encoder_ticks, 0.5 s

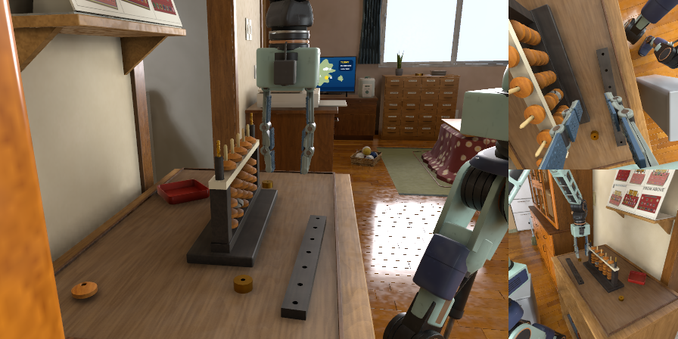R joints 53 34 33 113 -28 40 -48, 432 -203 161, 1 -1 -100, -71 70 -1, 46. Torso joints 370. Base. Camera 846 346 339, -51 -81 -27, -84 54 -2
2652,2438,2420,3332,1725,2508,1499,46,370,0,0,2048

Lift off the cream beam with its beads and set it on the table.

2760,2428,2450,3195,1779,2653,1321,46,370,0,0,2048
